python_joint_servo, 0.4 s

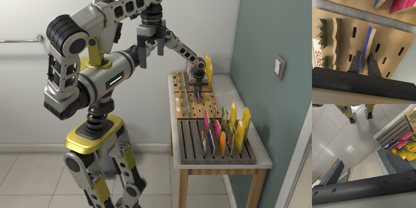R joints 155 11 -102 84 -28 100 -109, 279 1 558, 0 0 -100, 0 100 0, 110. L joints 37 96 -83 71 114 -49 -95, 223 659 56, 0 0 -100, 88 47 0, 19. Torso joints 460. Base. Camera 711 -759 927, -41 74 -54, 88 48 -1
right.servo_j([2.700, 0.199, -1.785, 1.468, -0.481, 1.746, -1.898])
right.gripper.move(0.110)
left.servo_j([0.641, 1.678, -1.442, 1.245, 1.992, -0.862, -1.660])
left.gripper.move(0.019)
torso.move(0.460)
base.move(0.000, 0.000, 0.000)

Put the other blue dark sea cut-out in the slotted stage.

left.servo_j([0.659, 1.748, -1.394, 1.307, 1.964, -0.925, -1.635])
